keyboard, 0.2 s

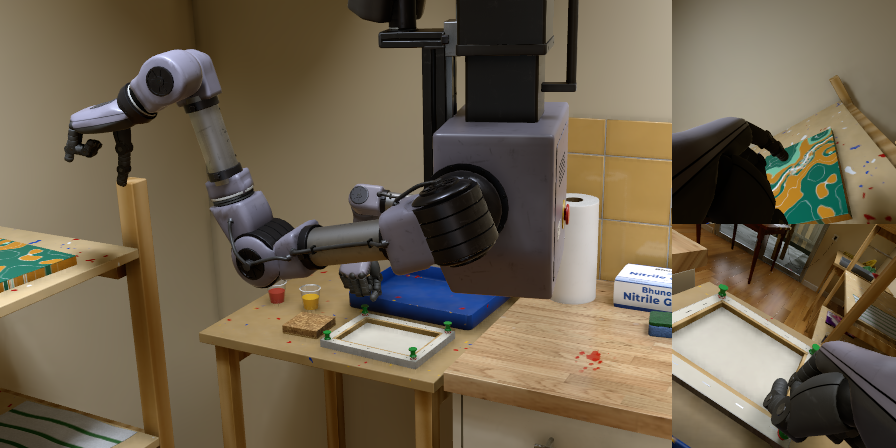R 48 783 1995, 19 98 0, -51 9 -85, 0, tips 35 65 102, 22 42 64, 5 40 64, -11 37 59, -27 36 54. L -402 316 1439, -30 94 16, 91 34 -25, 59, tips 15 4 124, 25 -97 125, 5 -43 74, -11 -40 66, -27 -38 60. Base. Camera 837, -1 29 96, 100 4 0

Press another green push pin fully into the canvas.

R> d8 f16 w13
